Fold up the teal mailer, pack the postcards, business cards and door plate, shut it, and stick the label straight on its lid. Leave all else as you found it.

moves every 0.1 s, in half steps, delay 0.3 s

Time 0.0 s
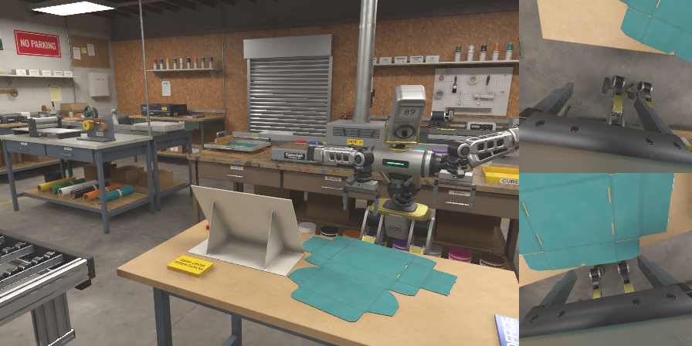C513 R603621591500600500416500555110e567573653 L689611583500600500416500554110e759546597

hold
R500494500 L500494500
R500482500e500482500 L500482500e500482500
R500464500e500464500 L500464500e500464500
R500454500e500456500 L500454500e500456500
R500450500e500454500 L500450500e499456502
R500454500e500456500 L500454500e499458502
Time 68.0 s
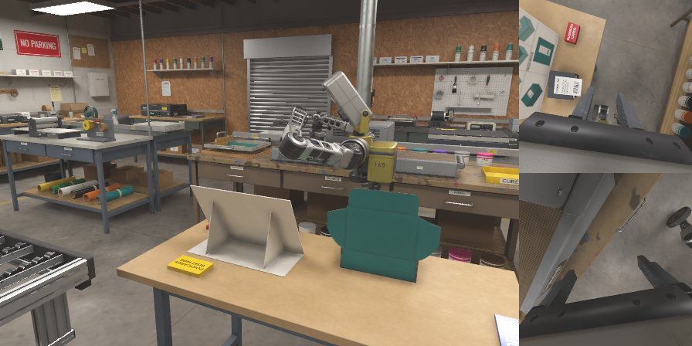C513 R594600840499599516540515410110e654563794 L526579657466593515542500591041e532552582

L500500500 B511500489
B511500490
B510500490
B510500490
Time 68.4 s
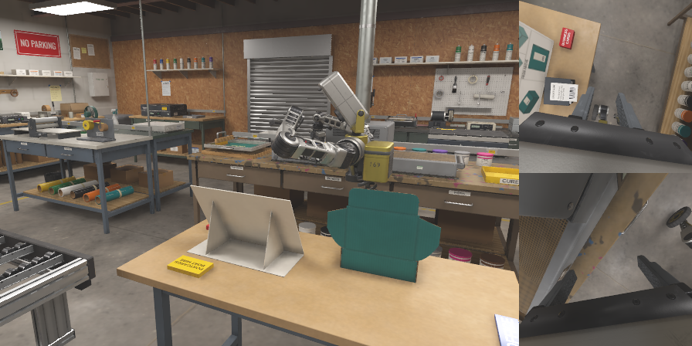C513 R596600843500599516537515408110e655563796 L522579663467593516545500589041e525552588

B509500490
B509500491
B509500491
B508500492
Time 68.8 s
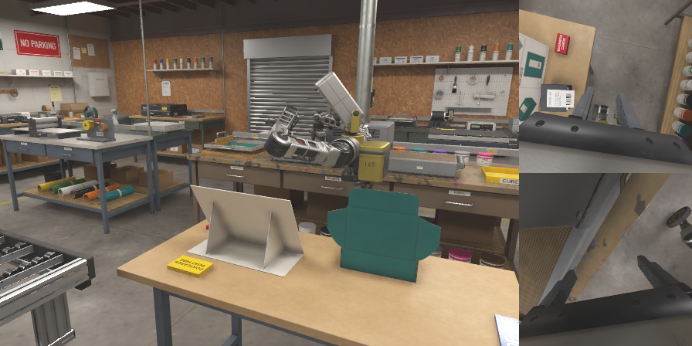C513 R597600846500599516534515407110e654563797 L518579668467593518548500588041e519552593

B507500493
B506500493
B506500494
B505500495
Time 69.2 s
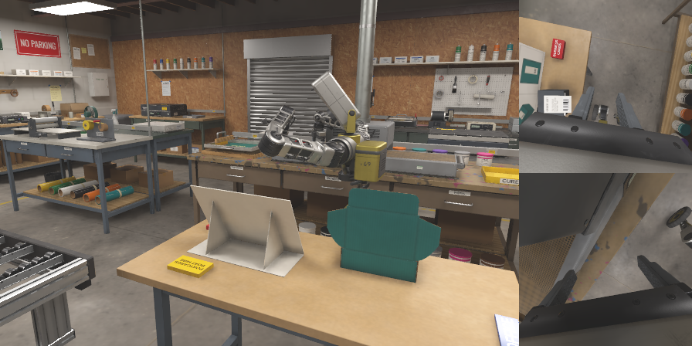C513 R599600849501599516532515406110e655563798 L514579673468593518550500587041e513552598

B504500496
hold
B501500499
hold
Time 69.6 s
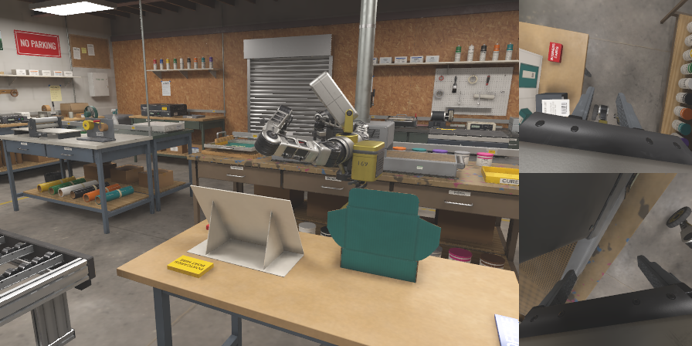C513 R600600850501599516530515406110e655563798 L512579676468593519552500586041e510552601

B501500499
B502500498
B503500497
B503500497
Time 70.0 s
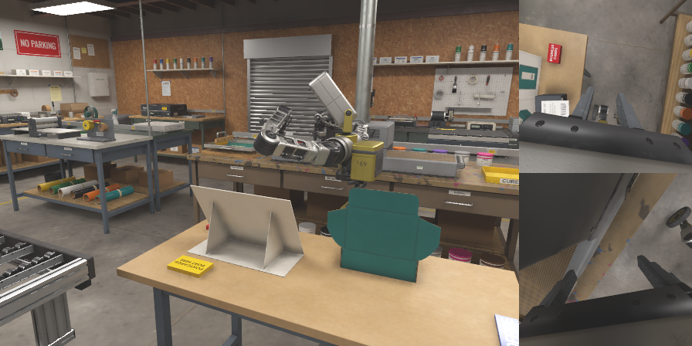C513 R600600851501599516530515406110e655563798 L512579677468593519552500585041e509552602

B504500497
B504500496
B505500495
B505500495
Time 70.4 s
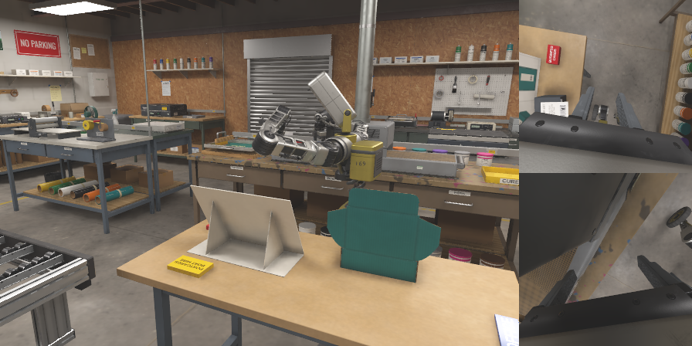C513 R601600851501599516529515405110e655563799 L511579678468593519553500585041e507552603

B505500495
B504500495
B503500496
B503500497
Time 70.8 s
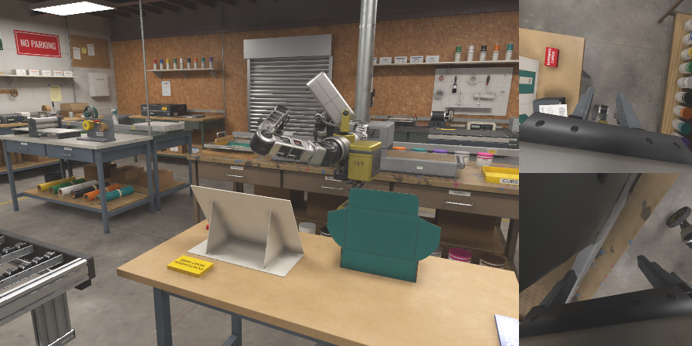C513 R601600852502599516528515405110e655563799 L509579681468593520554500584041e505552605

hold
B501500499
hold
hold
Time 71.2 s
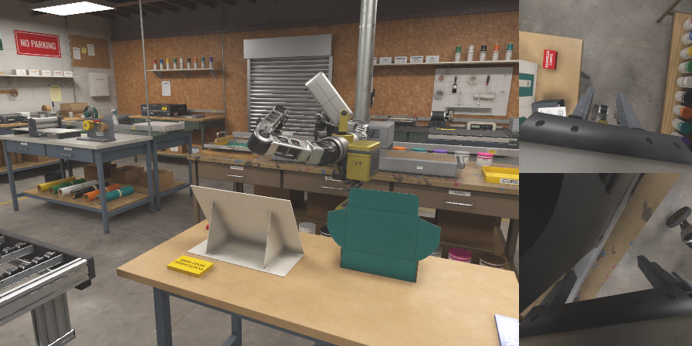C513 R602600853502599516526515405110e655563799 L508579683469593520555500584041e502552608

hold
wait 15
R478488462
R458476425
R452472410
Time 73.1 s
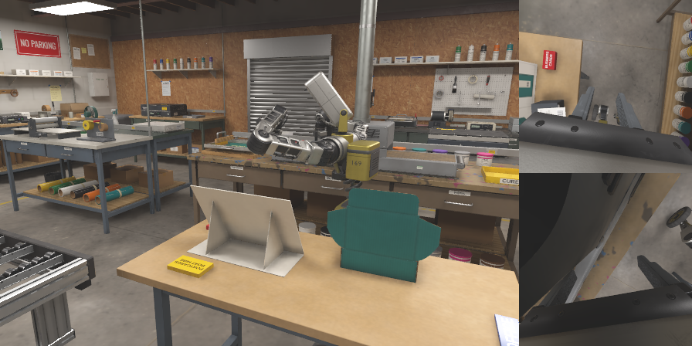C513 R602600854502599516526515405110e655563799 L508579683469593520555500583041e502552608

R452476409
R452480409
R452480409
R445478417498502499500
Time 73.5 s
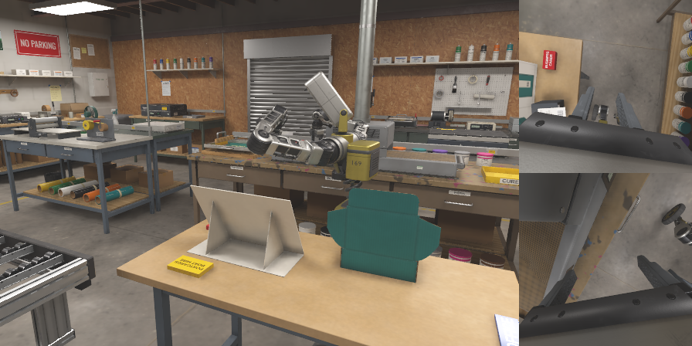C513 R594596838502599517526516405110e655563799 L508579683469593520555500583041e502552608

R437476431496502499500e449468510
R426470449494504498500e433460509
R419466465494508498500e417460506
R410466479494510498500e408462502
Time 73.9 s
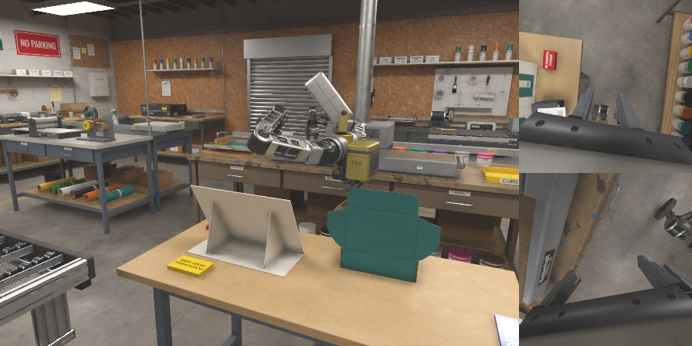C513 R582591819502599516525515405110e651560800 L508579683469593520555500583041e502552608

R403468488496512501500e404456492
R402470500497514503500e405456484
R405468511501516504500e407462476
R408464523502518507500
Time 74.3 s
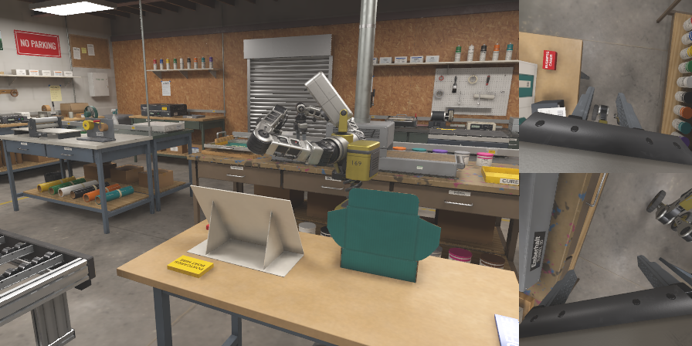C513 R564584812505599512519511403110e633551802 L508579683469593520555500583041e502552608

R418462530505516510500
R451476523504510507500
R484492510
hold
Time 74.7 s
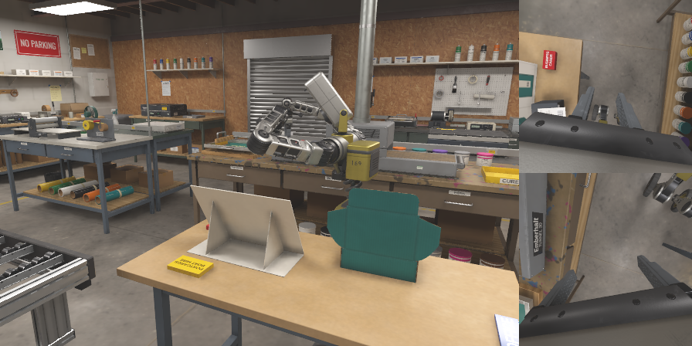C513 R543576815503599511506511401110e611543797 L508579683469593520555500583041e502553608

R502500501
hold
B503500500
B508500501
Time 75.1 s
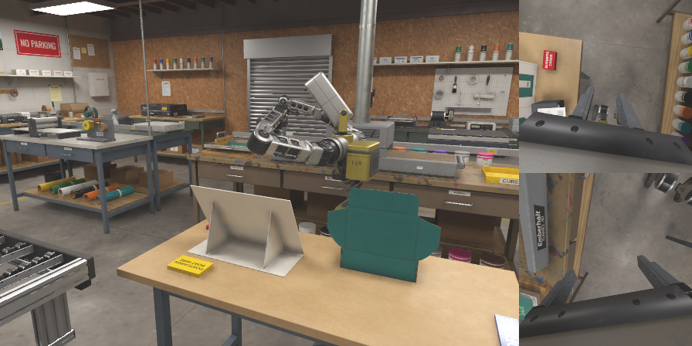C513 R539574817501599512503512401110e605542794 L508579683469593520555500583041e502553608

B514500502
B519500503
B525500503
B530500504
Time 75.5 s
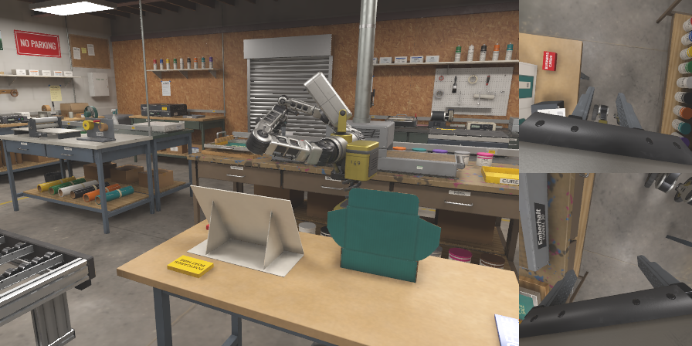C513 R537574818501599513503513401110e604542795 L506579684469593520555500584041e501553609

B535500504
B540500505
B545500506
B549501507
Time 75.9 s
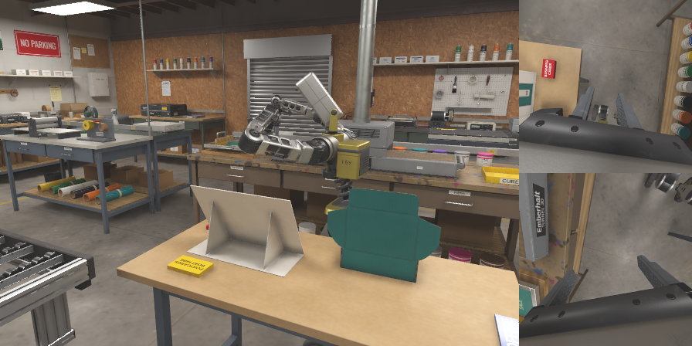C513 R525574824501599513505513401110e594542801 L496579690468593520554500584041e493553613

B553501507
B556500507
B560500507
B563500508
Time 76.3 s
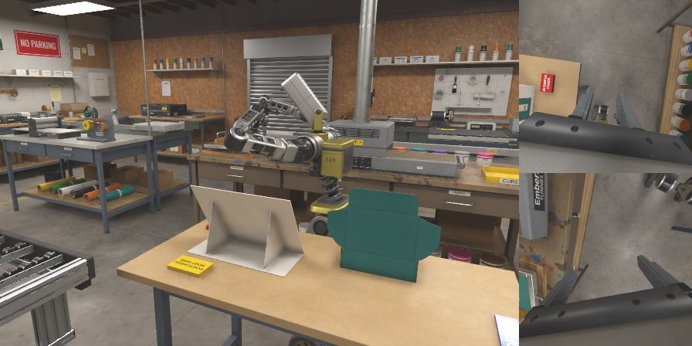C513 R505574833500599513506513401110e575542811 L478579698468593519552500585041e477553622

B565501509
B567501509
B570501509
B571500509
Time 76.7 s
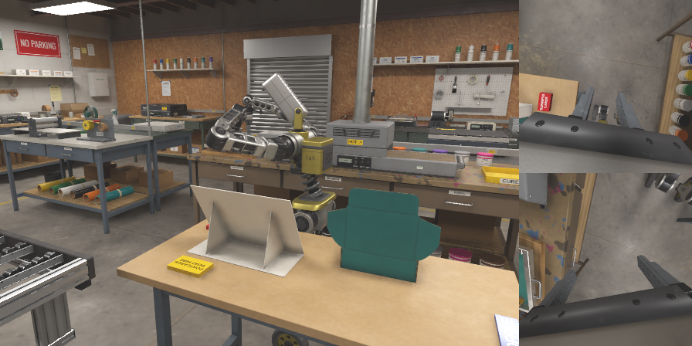C513 R479574845500599513509513401110e550542824 L455579710468593519550500586041e456553633

B572500509
B572501509
B573501510
B572501510
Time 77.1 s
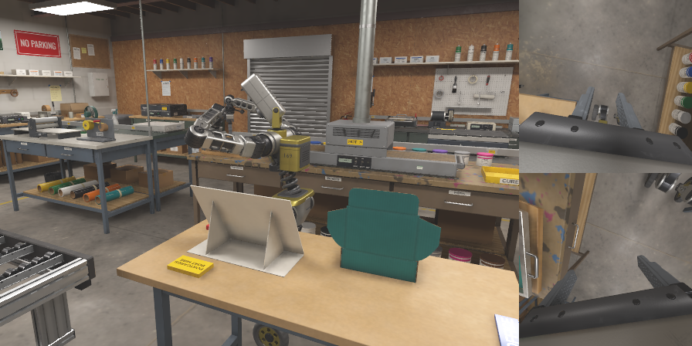C513 R448574858500599513512512401110e520542839 L428579723467593518548500588041e432553645

B571501509
B570500509
B569500509
B566501509
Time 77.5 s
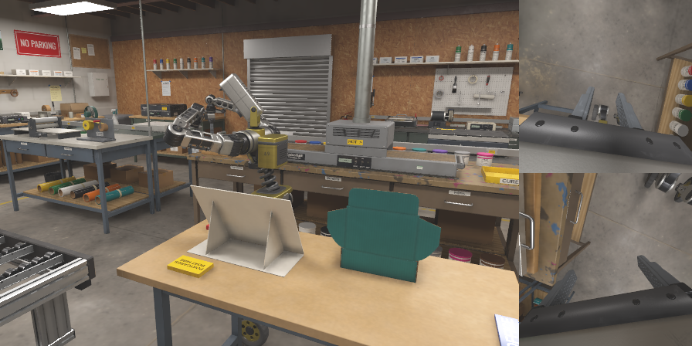C513 R415574871499599512514512402110e488542854 L399579734467593517545500589041e405553658

B564501508
B561500508
B558500507
B554500507
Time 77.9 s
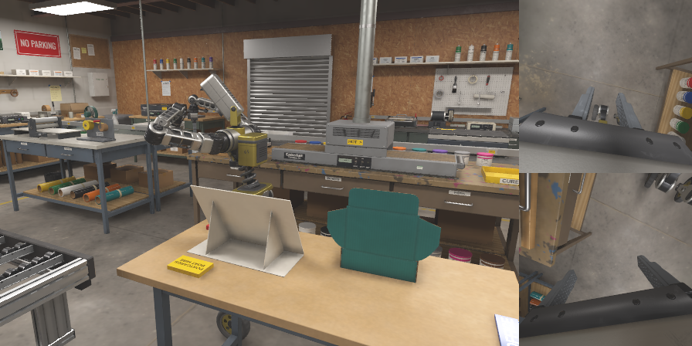C513 R384574882499599512517512402110e457542867 L372579745466593516543500590041e380553668

B550500507
B546500506
B541501505
B536501505
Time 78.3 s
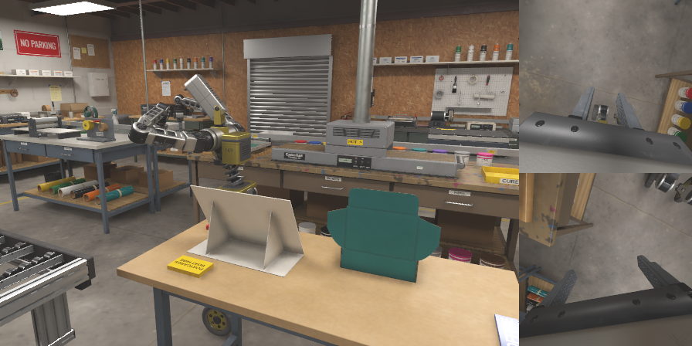C513 R359574890499599512519512403110e431542877 L349579753466593515541500591041e359553677

B532500504
B527500503
B521500503
B515500502
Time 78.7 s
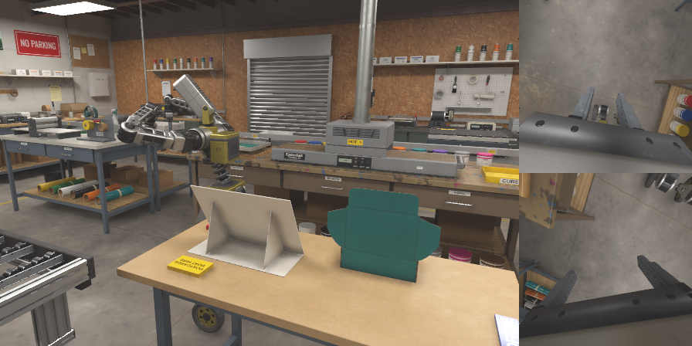C513 R340574896499599512521512403110e412542884 L333579758466593514539500592041e343553683

B510500501
hold
B501500502
B501500505
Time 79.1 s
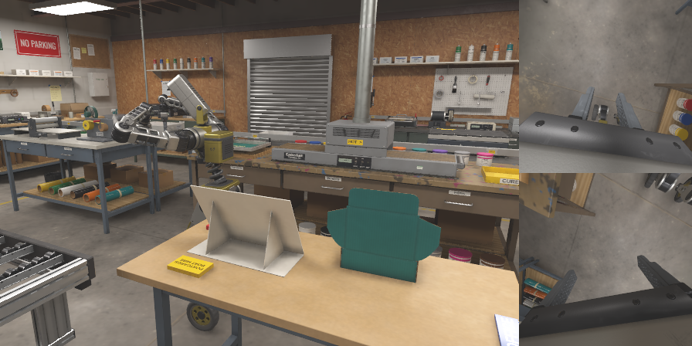C513 R331574898499599512522512403110e401542888 L326579761466593514539500592041e335553686

B502500509
B504500512
B505500516
B505500520
